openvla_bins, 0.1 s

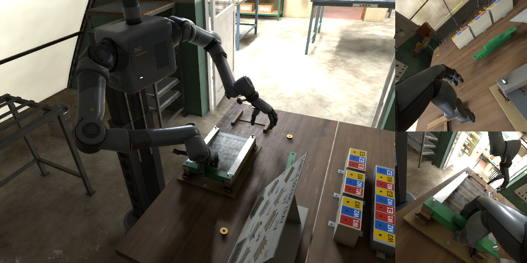R 33 162 1205, 3 82 57, 43 -53 73, 26, tips 17 24 124, 25 67 125, 6 67 124, -14 66 121. L 321 -35 1422, 6 82 56, -92 -16 34, 77, tips 17 2 124, 27 -90 125, 6 -93 125, -17 -93 121. Base. Camera 893, -6 -82 -57

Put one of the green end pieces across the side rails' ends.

128 127 128 128 128 128 78 128 127 128 128 128 128 128 129 128 128 128 128 133 137 114 128 128 128 154 128 127 128 128 131 128 128 130 128 128 131 128 128 128 128
